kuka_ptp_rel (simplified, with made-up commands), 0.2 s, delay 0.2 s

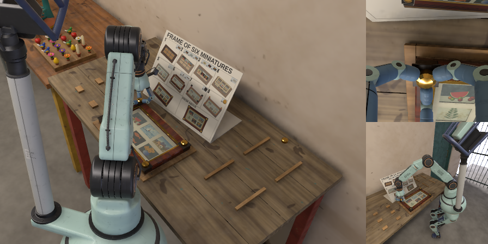R joints -16 33 90 -3 48 170, 503 154 38, 0 1 -100, -88 -47 0, 21, tips 0 -19 132, 15 8 132, -16 9 132. Torso joints 220. Base. Camera -608 -363 1075, 70 20 -69, 29 -96 1

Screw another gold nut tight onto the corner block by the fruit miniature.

PTP_REL {A1 -0.02, A2 -0.33, A3 0.46, A4 0.04, A5 -0.51, A6 -16.56}
GRIP(20.4)
SET_thumb({thumb_x 0.0, thumb_y -3.9, thumb_z 1.7})
SET_index({index_x 5.8, index_y 3.2, index_z 3.8})
SET_middle({middle_x -4.5, middle_y 4.3, middle_z 3.1})
